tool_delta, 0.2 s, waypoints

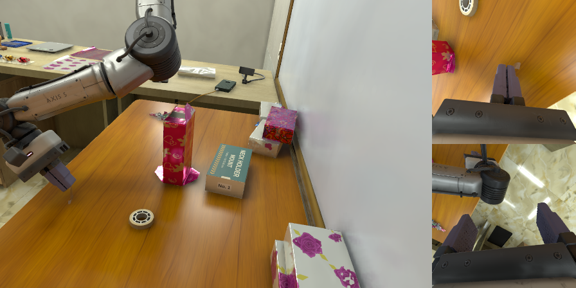R -442 130 519, 19 98 -10, -79 8 -61, 94. L -278 393 500, 66 74 -10, -74 62 -28, 1. Camera 1156, 5 47 88, 99 -10 0

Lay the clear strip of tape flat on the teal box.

L501500497500500500499
